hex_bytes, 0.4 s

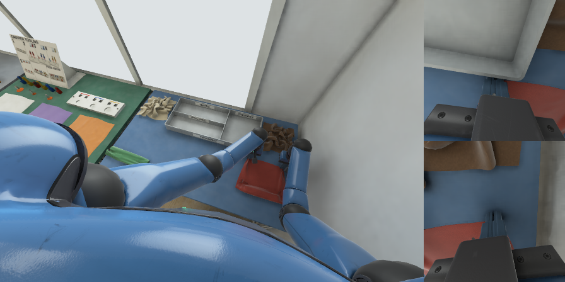R 397 843 340, 0 100 0, 95 0 -31, 2. L 219 843 401, 0 100 0, 95 0 -31, 3. Base. Camera 856, 0 86 51, 100 0 0

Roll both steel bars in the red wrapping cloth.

8027EB80D7FB802800FFF80281F7F4800800800EFB800800800
